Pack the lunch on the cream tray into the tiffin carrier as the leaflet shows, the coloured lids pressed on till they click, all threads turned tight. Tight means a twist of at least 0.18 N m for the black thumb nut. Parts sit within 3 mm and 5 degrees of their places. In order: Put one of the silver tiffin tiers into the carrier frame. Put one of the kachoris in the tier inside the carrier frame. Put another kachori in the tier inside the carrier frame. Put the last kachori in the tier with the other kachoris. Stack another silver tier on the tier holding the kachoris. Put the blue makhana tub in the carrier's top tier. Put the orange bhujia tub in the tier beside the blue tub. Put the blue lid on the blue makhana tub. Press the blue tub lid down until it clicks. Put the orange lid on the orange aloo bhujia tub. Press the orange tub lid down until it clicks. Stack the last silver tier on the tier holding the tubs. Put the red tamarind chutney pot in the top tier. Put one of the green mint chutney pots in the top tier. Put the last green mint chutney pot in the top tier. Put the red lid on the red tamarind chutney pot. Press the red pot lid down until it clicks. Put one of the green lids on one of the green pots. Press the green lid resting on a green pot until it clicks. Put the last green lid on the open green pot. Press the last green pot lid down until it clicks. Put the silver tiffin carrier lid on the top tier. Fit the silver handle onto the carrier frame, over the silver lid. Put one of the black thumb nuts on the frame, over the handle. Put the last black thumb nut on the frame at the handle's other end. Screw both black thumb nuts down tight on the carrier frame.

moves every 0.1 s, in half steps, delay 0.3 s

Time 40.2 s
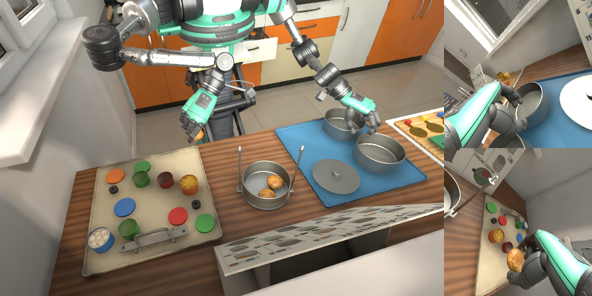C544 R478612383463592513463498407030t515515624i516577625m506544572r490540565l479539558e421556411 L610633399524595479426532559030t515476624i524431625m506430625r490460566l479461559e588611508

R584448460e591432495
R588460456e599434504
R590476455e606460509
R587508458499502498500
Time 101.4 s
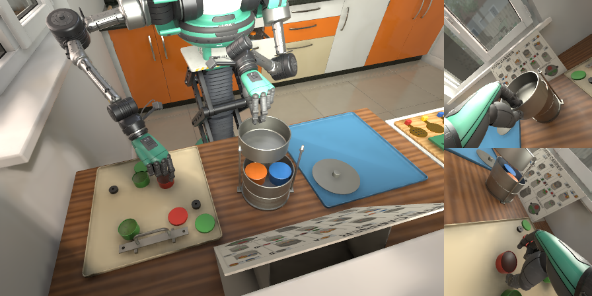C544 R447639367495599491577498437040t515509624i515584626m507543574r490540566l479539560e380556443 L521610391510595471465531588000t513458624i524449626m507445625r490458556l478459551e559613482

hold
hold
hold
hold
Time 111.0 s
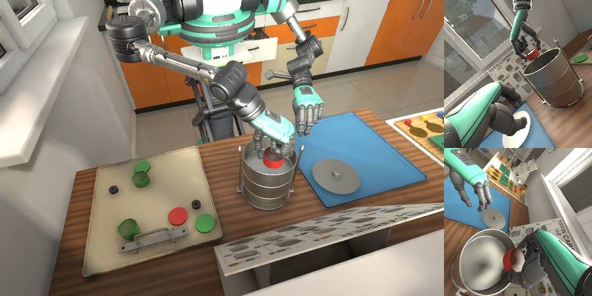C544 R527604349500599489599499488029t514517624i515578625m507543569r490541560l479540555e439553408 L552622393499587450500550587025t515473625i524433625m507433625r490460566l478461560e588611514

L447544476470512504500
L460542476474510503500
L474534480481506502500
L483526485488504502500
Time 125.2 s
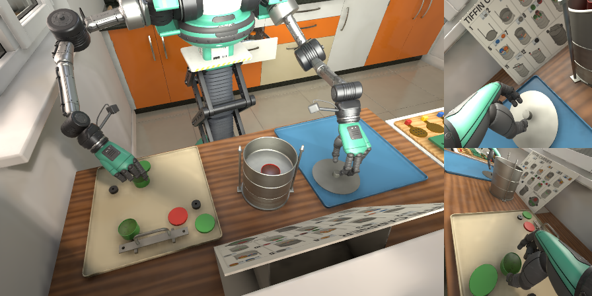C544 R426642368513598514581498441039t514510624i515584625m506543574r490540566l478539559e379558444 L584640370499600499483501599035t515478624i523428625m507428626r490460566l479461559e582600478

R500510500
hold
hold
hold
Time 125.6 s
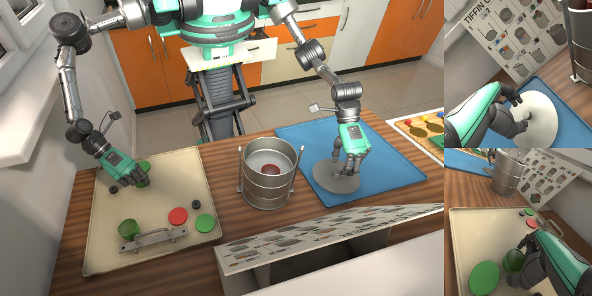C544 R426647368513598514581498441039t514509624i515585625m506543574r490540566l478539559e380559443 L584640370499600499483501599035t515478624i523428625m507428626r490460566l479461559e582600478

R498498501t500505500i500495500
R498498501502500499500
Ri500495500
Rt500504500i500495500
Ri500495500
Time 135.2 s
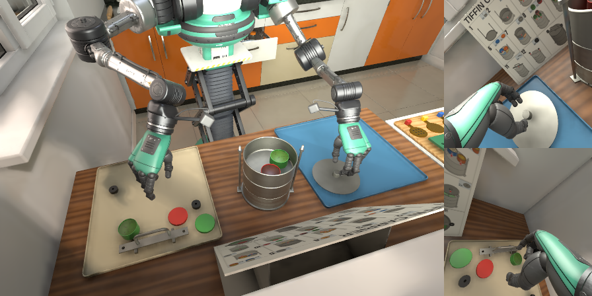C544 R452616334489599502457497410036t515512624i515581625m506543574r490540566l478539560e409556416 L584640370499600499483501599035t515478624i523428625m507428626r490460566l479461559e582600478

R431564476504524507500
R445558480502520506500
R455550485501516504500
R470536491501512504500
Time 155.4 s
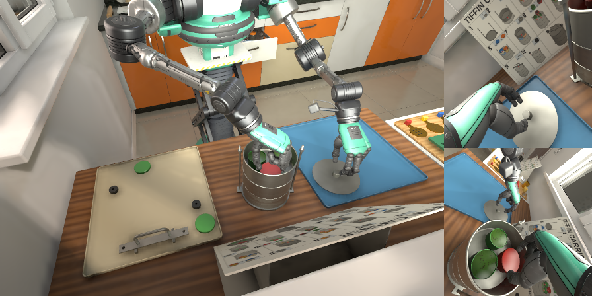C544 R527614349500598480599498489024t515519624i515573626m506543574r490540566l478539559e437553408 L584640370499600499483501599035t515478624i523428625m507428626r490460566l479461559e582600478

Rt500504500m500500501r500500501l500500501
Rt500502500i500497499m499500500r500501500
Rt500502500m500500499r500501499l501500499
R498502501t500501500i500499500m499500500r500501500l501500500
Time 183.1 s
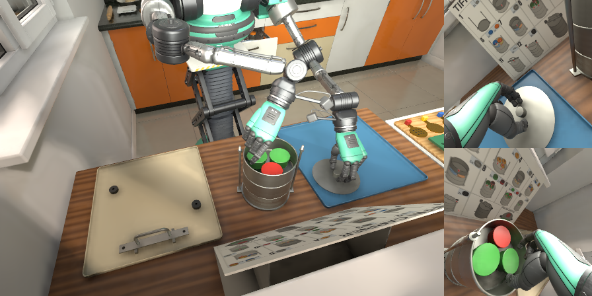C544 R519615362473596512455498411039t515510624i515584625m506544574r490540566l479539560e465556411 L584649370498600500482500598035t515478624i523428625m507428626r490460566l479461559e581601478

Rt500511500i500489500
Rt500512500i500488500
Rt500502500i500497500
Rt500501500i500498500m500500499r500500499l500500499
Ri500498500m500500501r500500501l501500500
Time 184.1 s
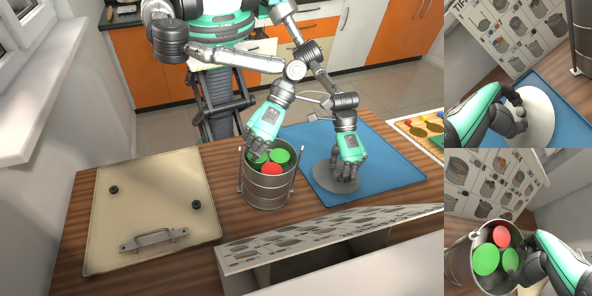C544 R519614362473596512455498411021t515521624i515571626m506543575r490540566l479539560e465556411 L584649370498600500482500598035t515478624i523428625m507428626r490460566l479461559e581601478

R500510500t500502500i500498500r500500499l500501500
R501516502i500501500m500500501r500500501l500500501
R501522502503502500500i499501500
R500528500
R498534501
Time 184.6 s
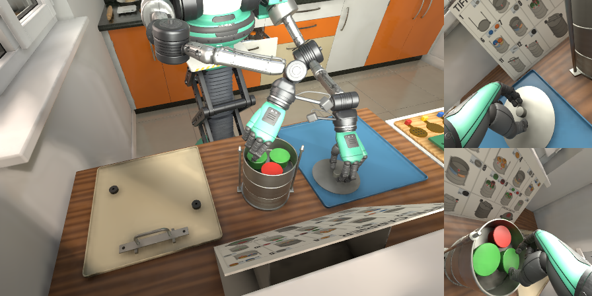C544 R519615362474596511455498411019t514522624i515570626m506543573r490540565l479540559e465557411 L584648370498600499482500598035t515478624i523428625m507428626r490460566l479461559e581601478

R498536501
Rt504501501i501500500
Rt505500501i501499500
Rt506500501
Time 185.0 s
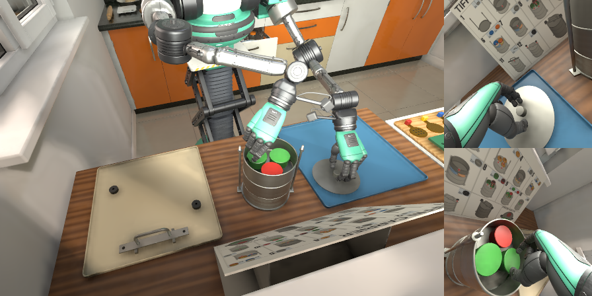C544 R520616362474596512454498411019t512524624i514571625m506543574r490540566l479539560e466558412 L584648370498600499482501598035t515478624i523428625m507428625r490460566l479461559e580601478

Rt507500501
R496522501 Lt500495500i500505500m500506500
R496502501t508500501i502498500
R493470498500496500500t508499501 Li500505500
R488430494499492498500t507499500i501498500 Lt500496500i500505500m500506500
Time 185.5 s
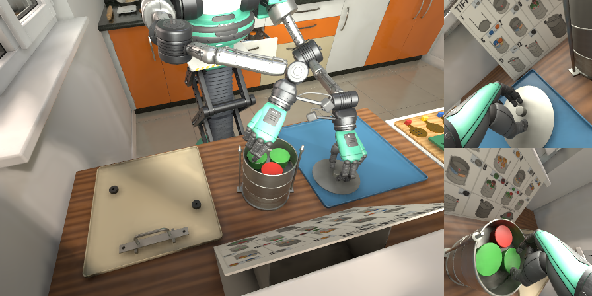C544 R520616362474596512454499411019t512524624i514571625m506543574r490540566l479539560e466558412 L584648370498600499482500598035t515478624i523428625m507428626r490460566l479461559e580601478

R469410484496486495500t499500499i499500500e445450486 Lt500497500i500505500m500506500
R439424470495478491500t496500499 Lt500497500i500505500m500506500
R415454453497472490500 Lt500496500i500506500m500506500
R403482445498472488500t497500500 Lt500496500i500506500m500506500
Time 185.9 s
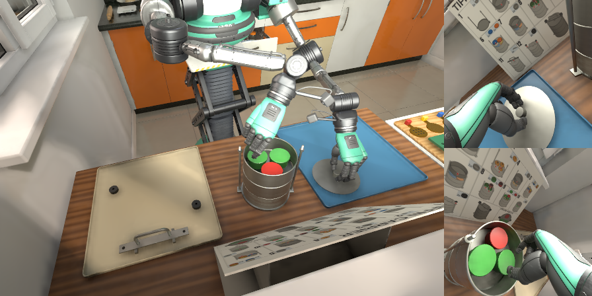C544 R518606361474596511458499409018t520523625i516570625m506543574r490540566l479539560e459552409 L584649369498600500482500598023t515473624i523435626m507436626r490460566l479461559e581601478

R402502440498472488500e383498505 Lt499500500i500502500m500502499
R402514440498474488500 Lt500495498i500501499m499502498
R405524443498476491500 Lt501490497i499503498m499503497r500500497l500499498
R405534446498476491500 Lt501487496i499504498m499505498l501500497
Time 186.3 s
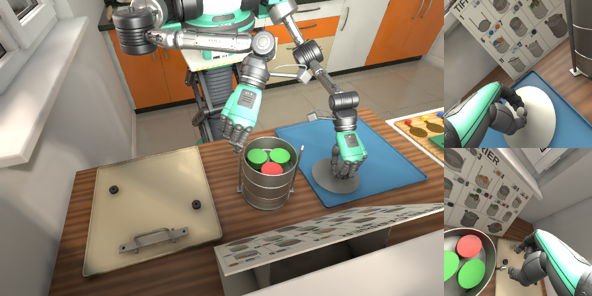C544 R501598351480598504476499403018t515523624i515570625m506543574r490540566l479539560e435548408 L584648370498600499482500598016t515472625i524440626m507441626r490460566l479461559e581601478

R406540445500476490500 Li499505498m500505498
R409546445500478490500e435516528 Lt501489497r500500497l501499498
R412554446500478490500e448516525 Ll501500498
R415560450500478490500e460520520 Lr500500497l500500498
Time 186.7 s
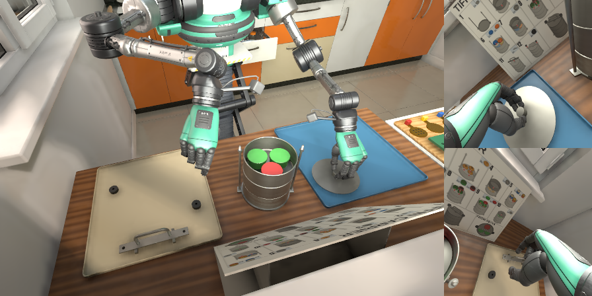C544 R481604338486599500495499400018t515523624i515570625m506543574r490540566l479539560e416552412 L584648370498600499482500598015t515470624i523440625m506441625r490460563l479461557e580601478

R420566452501480492500 Lr500500497l500500498
R424570454501480492500
R434570461501482492500 L500490500m500505498r500499497l500499498
R446562469499486493500 L498470501
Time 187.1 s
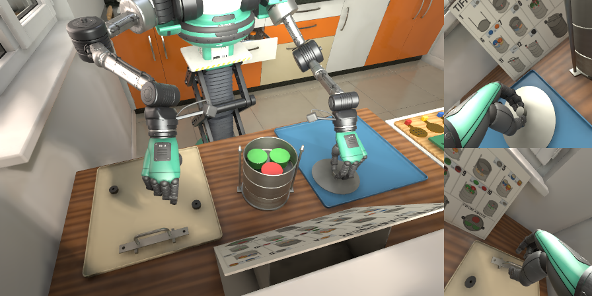C544 R463616327493600499511499401018t515523624i515570625m506543574r490540566l479539560e407556416 L584648370498600499482500598015t515470624i524440625m506441625r491460560l479461555e581601478

R464550478501490494500 L492444506
R476536486499492496500 L483422517r499499499l500499499
R488522492 L467412527
R493510498500498500500 L454410535
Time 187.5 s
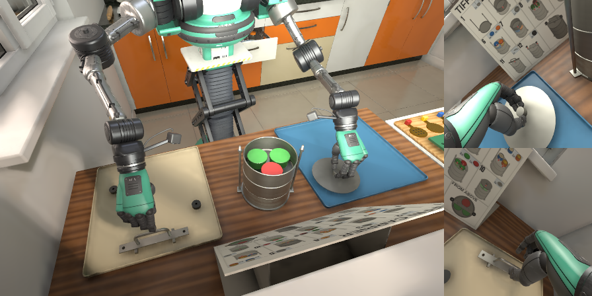C544 R450629319499600499523499403018t515523624i515570625m506543574r490540566l479539560e408562417 L584644370498600499482500598015t515470624i524440625m506441625r491459557l479460552e582601479

L444412538r500499499l500499499
L435416537
L431420536
L426424532
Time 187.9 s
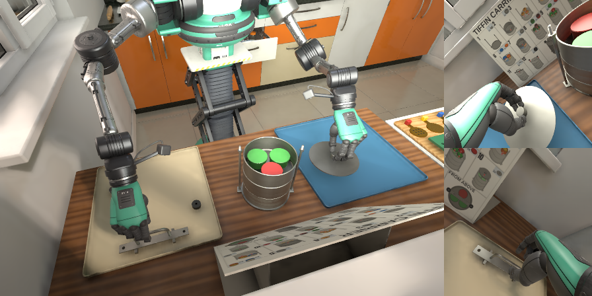C544 R447633318500600499526499403018t515523624i515570625m506543574r490540566l479539560e409564417 L577626376499600499482501598015t515470624i524440625m506441625r490459557l478459552e584601481

L418426526
L414430518
L409436505
L404444490500502500500e471464446
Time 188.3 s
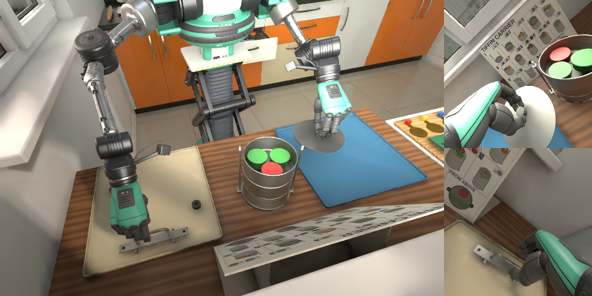C544 R447633318500600499526499403018t515523624i515570625m506543574r490540566l479539560e409564417 L562610382499600499482501598015t515470624i524440625m506441625r490458556l478458551e581600478

L406462473e484446443
L413486457e491436445
L428508450e482448456
L448524452e472472469
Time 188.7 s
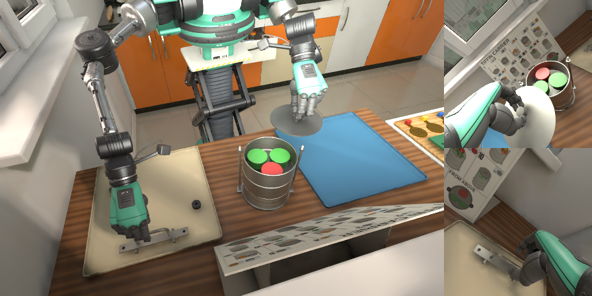C544 R447633318500600499526499403018t515523624i515570625m506543574r490540566l479539560e409564417 L543597382499600499483501598015t515470624i524440625m506441625r490458556l478458551e576593467

L464532462
R501500502 L480530475
L490520488
hold
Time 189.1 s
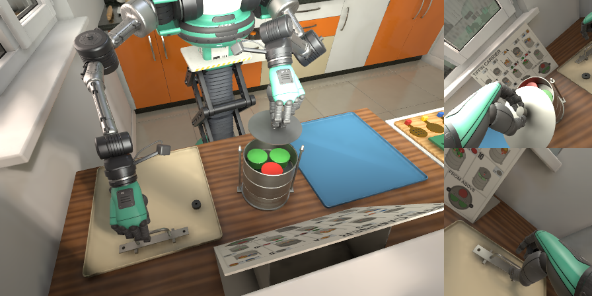C544 R447633318500600499526499403018t515523624i515570625m506543574r490540566l479539560e409564417 L529600372499600500483500599015t515470624i524440625m506441625r490458556l478458551e571586460

hold
L500498500
hold
R503490500500496500500t500494500i500506500 L505498506
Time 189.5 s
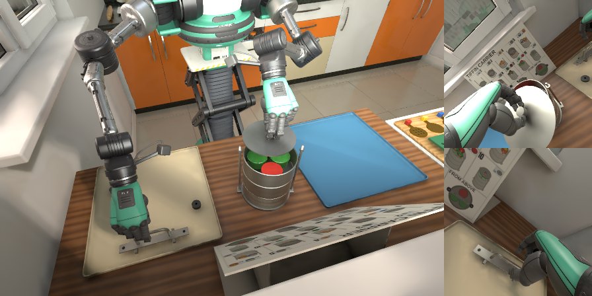C544 R447633318500600499526499403018t515523624i515570625m506543574r490540566l479539560e409564417 L527604370499600499483500599015t515470624i524440625m506441625r490458556l478458551e570586460

R507472502498490501500t500488500i500512500 L515498519
R519452508498484501500t500485500i500515500 L528498534
R538436515498476504500i500511500e491474502 L539498548
R557432523498468504500e494472499 L546500556
R570432528497464505500 L550498558
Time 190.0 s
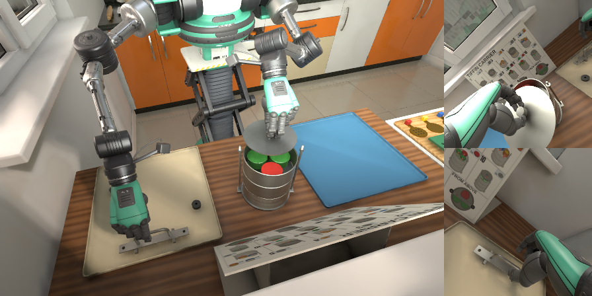C544 R448630318499600498530499405030t515516624i515578625m506543574r490540566l479539560e408563417 L529603372499600499483501599015t515470624i524440625m506441625r490458556l478458551e573588462

R579440534497464505500 L546500553
R586444533497466505500 L538498546
R587452534498466504500 L530498537
R590458535498464504500 L521498526
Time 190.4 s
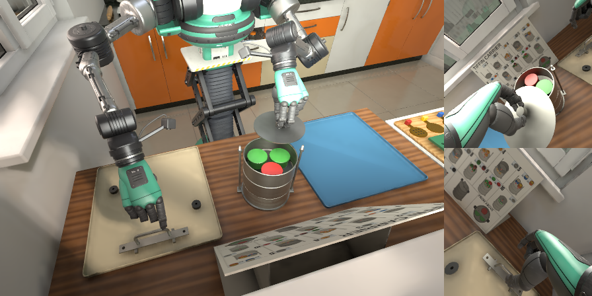C544 R461616323496600496551498414042t515508624i515586625m506543574r490540566l479539560e407558417 L538603384499600499483501599015t515470624i524440625m506441625r490458556l478458551e582593471

R594464537497464503500e530486483 L513500515
R594468537495464504500e533486483
R593472538495464504500e536490484 L501500502
R594478539494464502500e539496484
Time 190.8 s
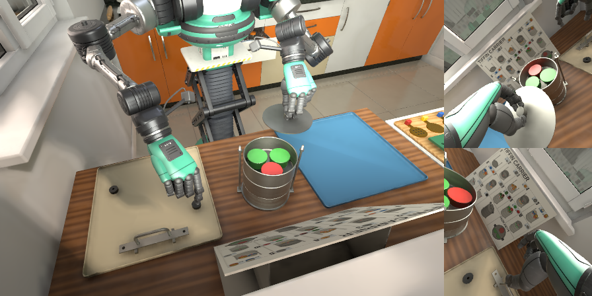C544 R480606330494600492572499430042t515508624i515586625m506543574r490540566l479539560e412555414 L544603391499600499483501599015t515470624i524440625m506441625r490458556l478458551e587594476

R594486539496464501500e544500485
R596494538496464501500e550502485
R592502536496466501500
R585512534494466502500
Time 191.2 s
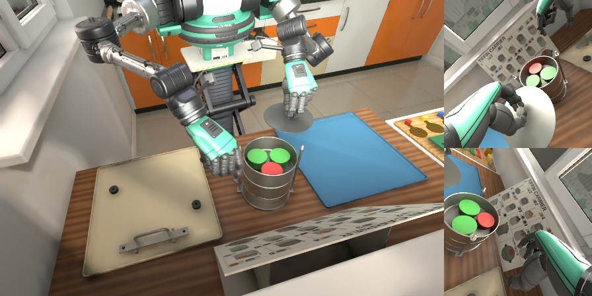C544 R500601338495599487588498452042t515508624i515586625m506543574r490540566l479539560e420554411 L544603391499600499483501599015t515470624i524440625m506441625r490458556l478458551e587594476

R574518530494468499500
R559522524496474498500
R541522518497482500500
R529518513497486500500
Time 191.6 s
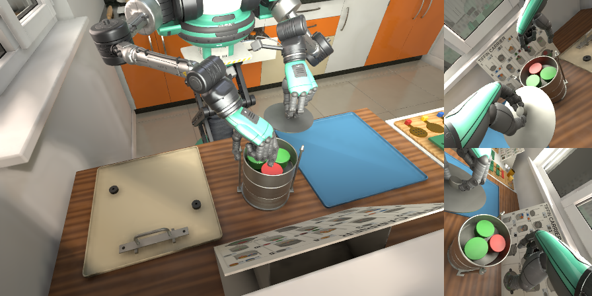C544 R519602345497598482597499476042t515508624i515586625m506543574r490540566l479539560e431556408 L544603391499600499483500599015t515470624i524440625m506441625r490458556l478458551e587594476

R516512507
hold
R500500500500500500500
hold
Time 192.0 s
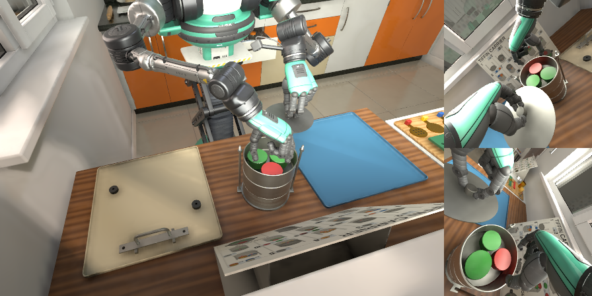C544 R527607349500598480599498489042t515508624i515586625m506543574r490540566l479539560e436559408 L544603391499600499483501599015t515470624i524440625m506441625r490458556l478458551e587594476

hold
R501512502500498500500
R501526502
R500536503
R500538503
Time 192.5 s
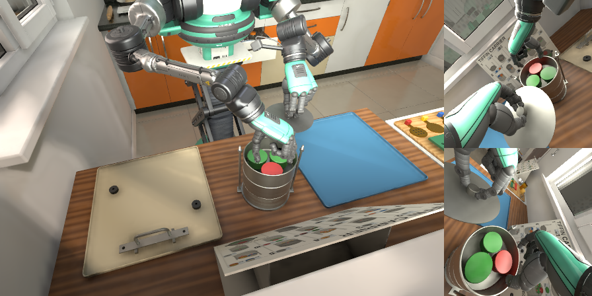C544 R527608349500598480599498489042t515508624i515586625m506543574r490540566l479539560e436559408 L544603391499600499483501599015t515470624i524440625m506441625r490458556l478458551e587594476

R501534502e501508502
R500526500
R500512500
hold
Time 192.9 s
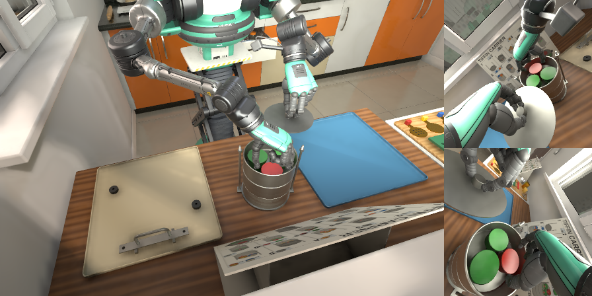C544 R527616349500598480599498490042t515508624i515586625m506543574r490540566l479539560e437562408 L544603391499600499483500599015t515470624i524440625m506441625r490458556l478458551e587594476

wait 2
R500500500t500507500i500495500
hold
R500500500i500495500
Rt500504500i500495500
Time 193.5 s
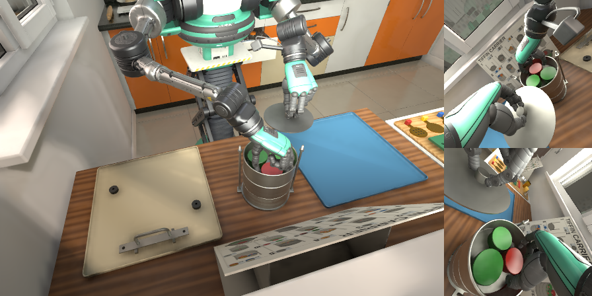C544 R528618349500598480599498490042t515508624i515586625m506543574r490540566l479539560e437563408 L544603391499600499483501599015t515470624i524440625m506441625r490458556l478458551e587594476

Rt500501500i500497500
Rm500500498r500501498l500500498
R498500501m500500497
Rt500503500i500497500r500500497
Rm500500498r500500498l500501498
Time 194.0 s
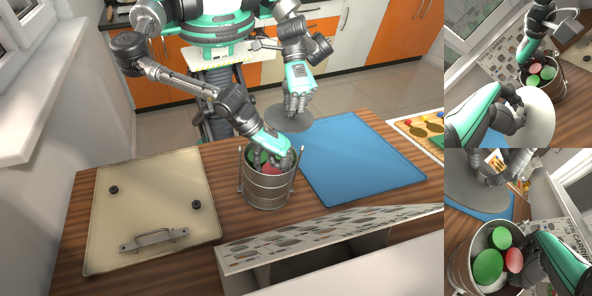C544 R528618349500598480599498490035t515513624i515581625m506543573r490540565l479539559e437563408 L544603391499600499483500599015t515470624i524440625m506441625r490458556l478458551e587594476

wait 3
R497498500
R495498497
R496498498
hold
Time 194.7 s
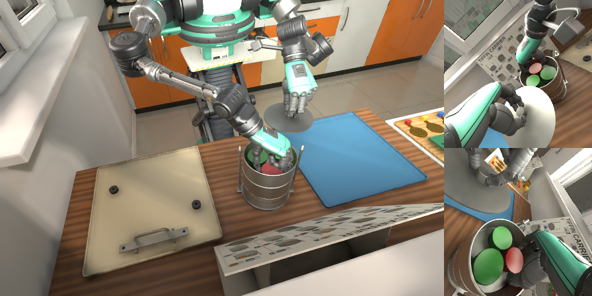C544 R527618349500598480599498490034t515513624i515581625m506543571r490541563l478540556e437563409 L544603391499600499483500599015t515470624i524440625m506441625r490458556l478458551e587594476

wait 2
Rt500501500i500499500
Rt500501500i500501500
Rt500499500
Rt500498500i500502500
Rt500497500i500502500
Rt500496500i500503500
Rt500496500i500503500m500500501r500500501l500500501
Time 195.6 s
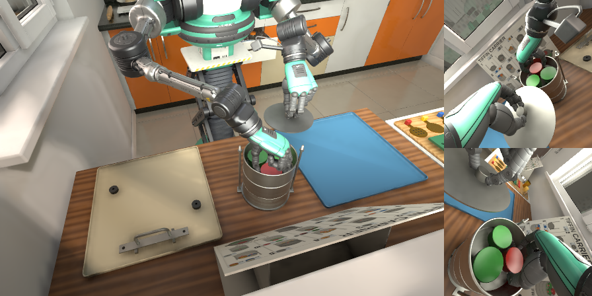C544 R527618349500598480599498490038t514511624i515584625m506543571r490541563l478540556e436563409 L544603391499600499483500599015t515470624i524440625m506441625r490458556l478458551e587594476

Rm500500503r500500502l500500502
Rl500499502
Rr500500502l501499502
R498488501m500500501
R498470501r500500501
R490452498500508500500
